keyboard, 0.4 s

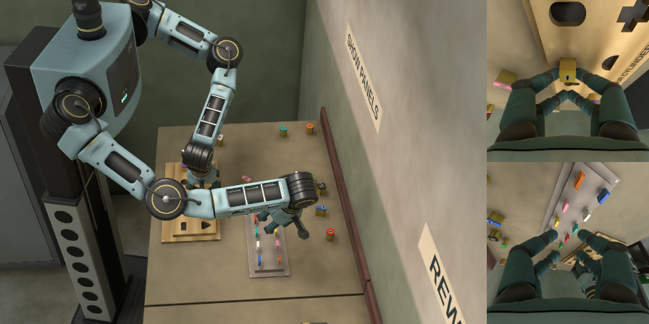R 77 1122 970, -23 90 36, -85 0 -53, 27, tips 19 -22 131, 19 22 132, -19 21 131, -19 -21 131. L -125 1204 1187, 0 91 42, -100 2 -4, 15, tips 19 15 130, 19 -16 131, -19 -5 127, -19 5 127. Base. Camera 1255, 0 68 73, 100 1 0

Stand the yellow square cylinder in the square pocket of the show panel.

L> f6 x15
